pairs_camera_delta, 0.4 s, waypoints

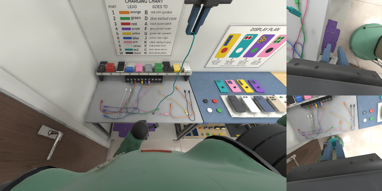R 156 -210 319, 0 43 90, 100 0 -1, 12. L 12 236 698, 14 30 94, 6 95 -31, 21. Base. Head -9 54. Camera 1550, 0 -58 -81

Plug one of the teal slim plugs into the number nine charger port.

R: position x=-1 y=+0 z=+0 grip=-11 | L: position x=+0 y=+0 z=+0 | base forward=+0 left=+0 turn_left=+0.0 | head pan=+0.8 tilt=-0.2
